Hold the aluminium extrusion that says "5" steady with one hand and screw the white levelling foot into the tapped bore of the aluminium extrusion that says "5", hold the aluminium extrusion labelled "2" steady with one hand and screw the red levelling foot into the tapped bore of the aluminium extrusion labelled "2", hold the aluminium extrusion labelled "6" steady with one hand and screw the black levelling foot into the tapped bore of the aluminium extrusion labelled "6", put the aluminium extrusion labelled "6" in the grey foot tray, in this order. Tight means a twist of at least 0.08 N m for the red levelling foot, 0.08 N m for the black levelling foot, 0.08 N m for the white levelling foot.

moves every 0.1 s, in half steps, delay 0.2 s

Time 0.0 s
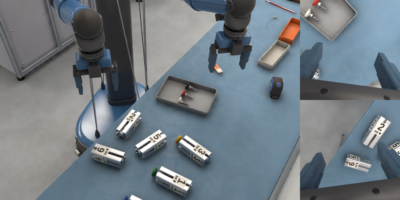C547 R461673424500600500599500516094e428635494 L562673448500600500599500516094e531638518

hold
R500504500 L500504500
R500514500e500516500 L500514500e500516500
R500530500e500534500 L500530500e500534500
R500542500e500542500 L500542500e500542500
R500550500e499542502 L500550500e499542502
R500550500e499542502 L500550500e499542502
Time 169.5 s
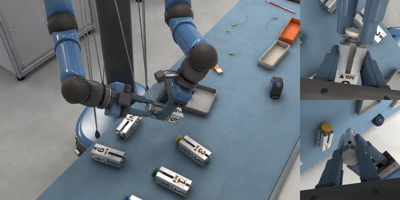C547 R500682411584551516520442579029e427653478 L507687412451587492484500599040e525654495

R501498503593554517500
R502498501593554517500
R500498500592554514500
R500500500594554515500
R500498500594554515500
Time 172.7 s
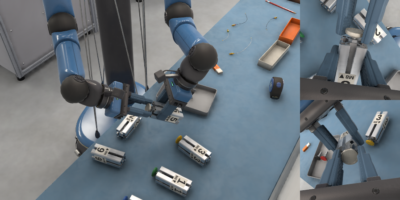C547 R500681411587548512493536407029e426655481 L507687412451587491484500599040e525654495

hold
hold
hold
hold
R493494501494496499500
R478486500479488498500
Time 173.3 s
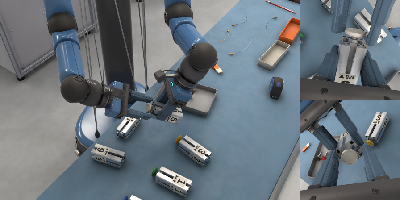C547 R500681411587548512492536407044e426655481 L507687412451587491483501599040e525654495

R464480499458476494500 L502498501503500495500
R458478503435462491500 L503500499503496486500
R459480505421454488500 L504502500506488476500
R467482507413450486500 L510504503509476466500
R473484508410448487500 L512506504512466461500
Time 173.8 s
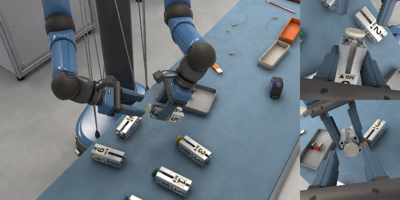C547 R493677411587549512511506401044e424656481 L507687412455589491482501598040e524654495

R477486510409448488500 L513508505515458463500
R480488512408448486500 L513516505516454465500
R483490511408446486500 L512534507516454470500
R485492510407446487500 L508558506514464478500
R486492513408446486500 L504582502507484490500
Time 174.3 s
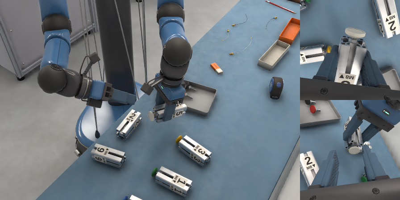C547 R486673413586549513547430447044e420658484 L510691413490599494450500587040e517653494

R488492514408446486500 L502586501501496498500
R489494512406446485500 L501574503
R491494513406446485500 L499550502
R490494515408446486500 L499528502
R491496513412448487500 L499512502
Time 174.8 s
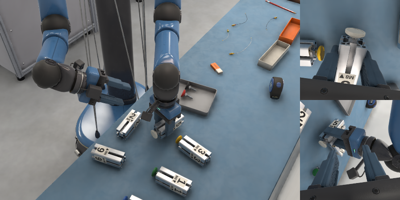C547 R482672416586549513542417536044e419659486 L511709414500600500436500577040e515653494

R492498511416452488500 L499504502
R494496511430458488500
R495496509446468492500
R497498505463478494500
R498500504480488496500
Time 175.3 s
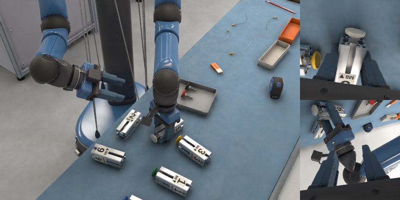C547 R480671420586550514500474596044e418661488 L511715414500600500437500577040e515654494

R499500502489494499500
hold
hold
hold
hold
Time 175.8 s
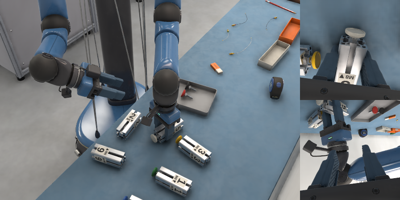C547 R479671421585550514484499599044e418661489 L511715414500600500437500577040e515654494

L500500500500500500515
L500500500500500500510
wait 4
R502498488 L500486500
R507498465 L500460500
R508498450 L503432504500504500500
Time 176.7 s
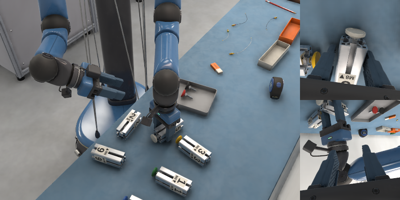C547 R479671420585550514484499599044e418661489 L511715414500600500437500577050e515654494

R509500448 L505410512500508500500
R506500463498500499500 L517418532503522499500
R503498481 L533452558503542499500
R501498494 L544480571498556499500
L548494568492560498500
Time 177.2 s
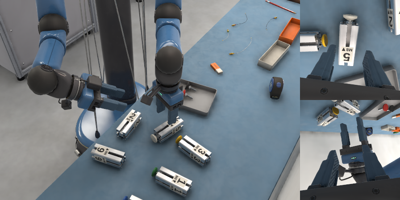C547 R481671409586550515484500599044e419655479 L514696419500600500447500585050e516655496

L549500562490560497500
L550504560491560495500
L548508573494558495500
L543516595497556494500
L536524598501552494500
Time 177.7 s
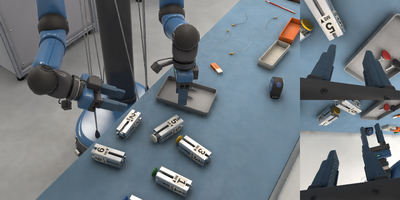C547 R481670408586550514484500599044e419654478 L527695437501600491501509600050e520665514

L531532579507544495500
L523536551513530498500
L512538524513516500500
L505528507511506501500
L501512503
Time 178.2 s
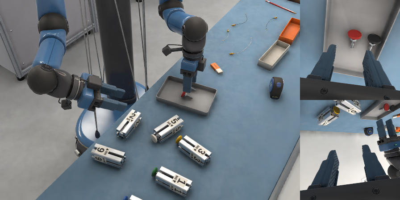C547 R481670409586550514484500599044e419654478 L535702456501600494539505592050e521670533

L499502502
L499500502500500500500
hold
hold
hold
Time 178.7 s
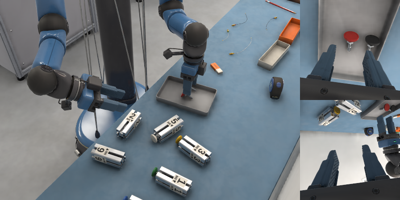C547 R481670408586550514484500599044e419654478 L536706458500600499542501591050e521670533

L499500497
hold
hold
hold
L505504498500498500468
L508512497500496500500
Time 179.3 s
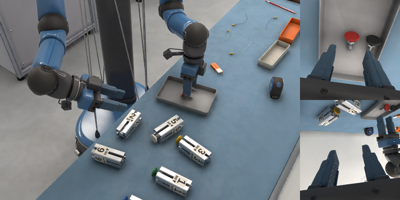C547 R481670408586550514484500599044e419654478 L536706457500600499542501591050e521670533

L509520496500496500500
L509526496500496500500
L506528497500496500500
L503528499
L501524503
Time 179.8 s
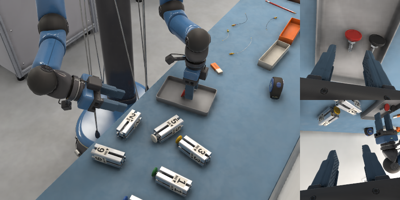C547 R481670408586550514484500599044e419654478 L538711456500600499539500592050e521670533

L501520503500500500500
L500514500502500501500
L500508500
L500504500
hold
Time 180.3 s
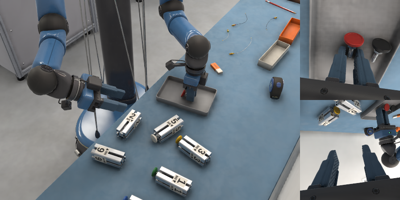C547 R481670408586550514484500599044e419654478 L538717456500600500538500592018e521670533

hold
hold
hold
L499500502500500500482
hold
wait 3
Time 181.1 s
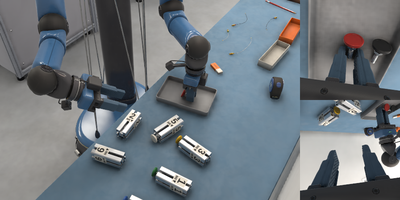C547 R481670408586550514484500599044e419654478 L538717456500600500538500592014e521670533

hold
L500494500
L500472500
L502446496498500499500
L506414476488500496500
L508394450480498496500
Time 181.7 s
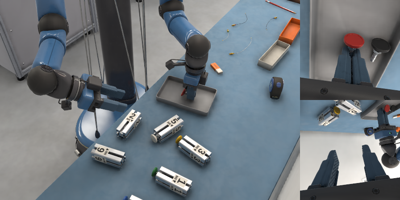C547 R481670408586550514484500599044e419654478 L538715456500600500538500592006e521670533

L494402422478490502500
L474424403482480509500
L456456403493472514500
L445480415505470521500
L442494429511468522500
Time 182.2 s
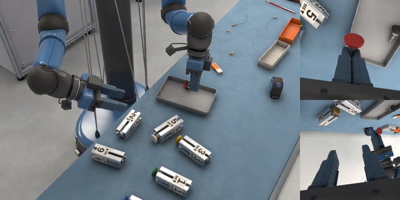C547 R481670409586550514484500599044e419654478 L537691440500599485530515594006e523667520

L440500442516468522500
L438500454518468521500
R504502502 L439500461518470518500
R520514504 L444500461511478513500
R544528507 L453500460504484509500
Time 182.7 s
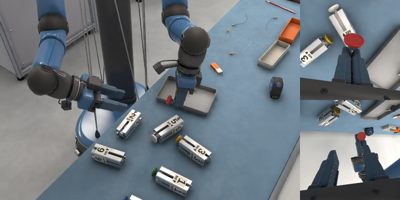C547 R481670408586550514484500599044e419654478 L522688422486599493502508600006e523657500

R564540511 L465500472500490504500
R577546513500502500500 L478500486
R570542512 L488498496499498502500
R555532511
R533520506
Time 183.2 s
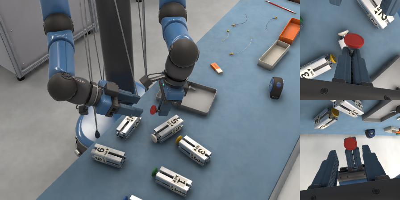C547 R492678410586550514484500599044e425655480 L509688413478598497485500599006e519652492

R517510502
R506504501 L500500500
hold
hold
hold
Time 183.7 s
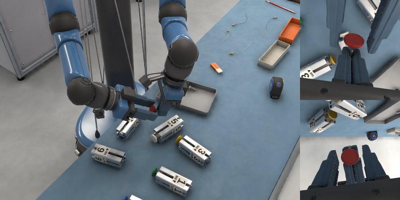C547 R503684412586550514484500599044e428654480 L509688413478597497484500599006e519652492

hold
R500500500500500500460
R500500500500500500460
R500498500500500500460
hold
R500498500500500500469
hold
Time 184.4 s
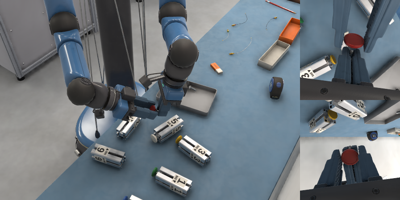C547 R503684412586550514485500599031e428654480 L509688413478597497484500599006e519652492

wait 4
L499500502500500500540
L499500502500500500540
L500500500500500500540
L500500500498500499540
L500498500498500499536
R501500503
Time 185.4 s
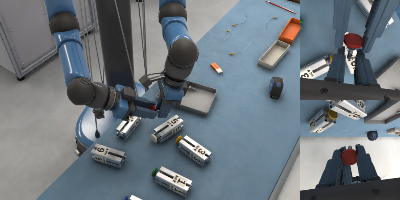C547 R503684412586550514485500599028e428654480 L509688413478597497484500599028e519652492

hold
hold
R488494498497498501500
R464484495494496499500
R437474492489494499500 L497500501502496496500
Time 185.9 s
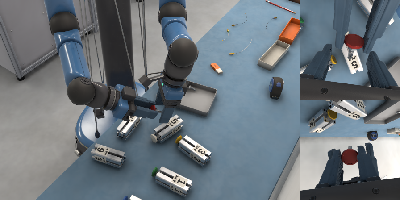C547 R503684412586550513485500599028e428654480 L509688413478597496484500599064e519652492

R411468485481490497500 L492500503502490488500
R396466484476486494500 L474502507505476482500
R389470483473482495500 L449504511505458482500
R388476482471482496500 L432506514506446485500
R388478482471482496500 L425506515507440488500
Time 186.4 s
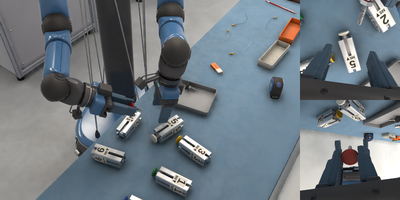C547 R485678409586550513478514596028e420655480 L506689413486599496474500597064e516652492

R391482483469480495500 L425512515505438491500
R397484485471480496500 L425520515505440494500
R413488486473484495500 L434534515505450496500
R430490488477488497500 L450544510504462497500
R450494492485490499500 L469550508503474499500
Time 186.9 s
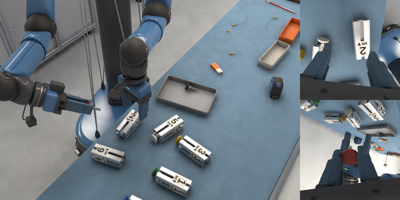C547 R454672404586550514463541583028e408653475 L486692417499600498427500568064e505653494

R471494496491494500500 L486542504500488500500
R486498497496498500500 L496528503500496500500
R496498500 L499510502
L500500500
hold
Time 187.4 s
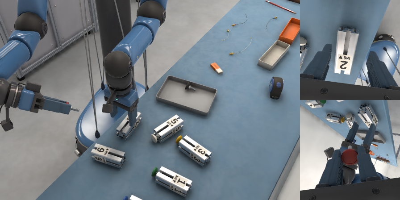C547 R442671402585550514458552574028e403650473 L478703419501600500414501551064e501653495

hold
R500500500 L502508496
L505520494
L505530494500498500500
L504536493
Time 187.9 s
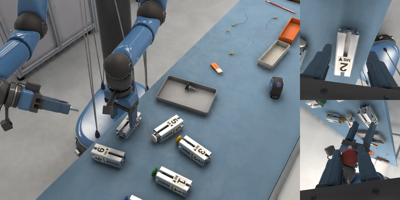C547 R442671402585550513458552574028e403650473 L478705418501600500414501551064e501653495

L503534495
L504528497
L503520499499500502500
L500514500
L500508500
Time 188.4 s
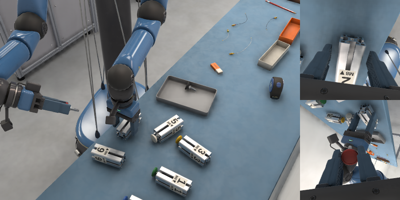C547 R442671402585550513458552574028e403650473 L479714417500600500414500551064e502652494

hold
hold
hold
L499498502500498500460
L499500502500498500460
L500500500500500500460
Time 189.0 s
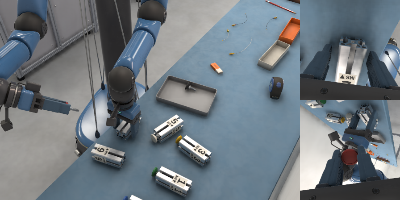C547 R442671402585550513458552574028e403650473 L479715417500600500414500551064e502652494

hold
L500498500500500500460
L502500501500500500460
hold
hold
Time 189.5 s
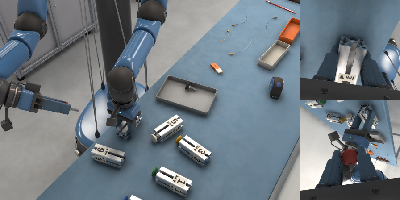C547 R442671402585550513458552574028e403650473 L479715417500600500413500550040e502652494

L499484502
L499460502
L500428500
L500400500
L514400499496512503500
L538426493489532508500
